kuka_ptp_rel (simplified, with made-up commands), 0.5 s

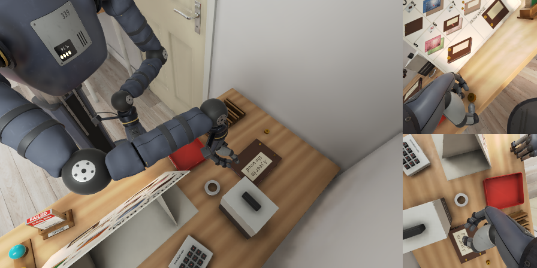R joints 64 10 -75 72 52 -83 -130, 625 -5 131, 75 13 -64, -64 -10 -77, 18, tips 15 30 125, 24 63 126, 7 64 125, -10 40 66, -21 39 59. L joints 15 22 -80 117 -7 -72 46, 273 -55 7, 0 0 -100, -78 63 0, 20, tips 16 -23 106, 17 -72 107, 6 -43 74, -10 -40 66, -22 -39 59. Torso joints 760. Base. Camera 640 -339 743, -20 53 -82, 92 40 3

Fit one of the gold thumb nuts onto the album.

R: PTP_REL {A1 0.01, A2 -0.01, A3 0.01, A4 -0.05, A5 0.01, A6 0.01, A7 -0.03}
R: GRIP(18.4)
L: PTP_REL {A1 -0.51, A2 0.01, A3 -0.10, A4 -2.11, A5 -0.66, A6 2.18, A7 0.38}
L: SET_thumb({thumb_x 1.0, thumb_y 0.0, thumb_z -0.1})
